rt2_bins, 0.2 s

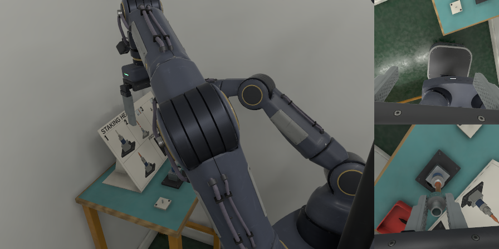R 624 -35 181, 0 0 -100, 36 93 0, 25. L 410 177 464, 0 0 -100, 0 -100 0, 110. Base. Camera -82 493 736, 67 -57 -47, -67 -74 -5

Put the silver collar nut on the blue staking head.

0 130 129 123 128 129 157 211 128 128 128 128 128 128 0 128 128 128
